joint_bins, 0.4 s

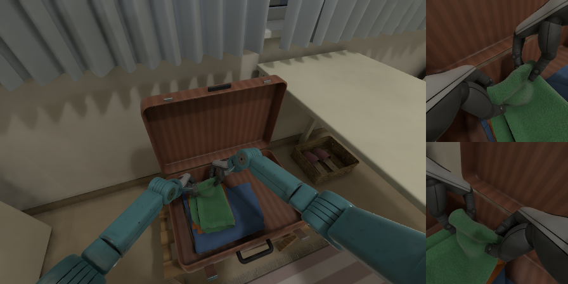R joints 51 15 -36 55 52 -49 1, 618 -121 499, -25 33 -91, 95 28 -15, 8, tips 18 33 125, 21 56 124, 4 57 124. L joints 52 0 -50 51 28 -39 42, 597 -37 486, -18 -42 -89, -98 8 16, 10, tips 11 -35 124, 21 -59 125, 4 -60 124. Torso joints 115. Base. Head -14 47. Camera 239 -19 1163, 66 -17 -73, -24 -97 0

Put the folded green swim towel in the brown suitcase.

133 124 128 115 132 130 121 0 128 128 128 128 128 128 128 128 128 133 125 129 116 137 131 120 0 128 128 128 128 128 128 128 128 128 128 128 128 128 128 128
